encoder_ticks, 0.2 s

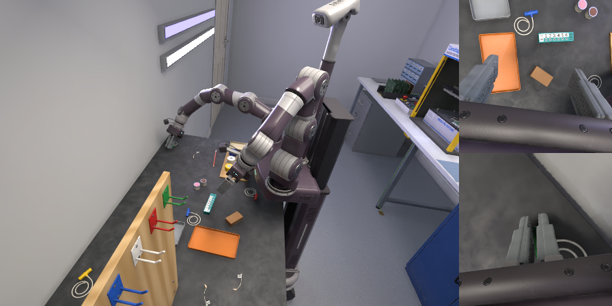R joints 22 68 6 60 49 46 73, 634 -289 23, 37 43 -82, 76 -65 0, 11. L joints 45 -13 2 141 36 49 86, 286 275 266, 38 -24 -89, -44 -90 6, 94. Torso joints 675. Base. Camera 323 959 860, -4 -82 -57, -100 -1 8
2297,2819,2114,2732,2605,2568,2881,11,2560,1904,2072,3654,2452,2605,3029,94,675,0,0,2048

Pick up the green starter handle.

2297,2827,2102,2737,2606,2567,2879,0,2561,1904,2076,3655,2454,2602,3025,94,683,0,0,2048
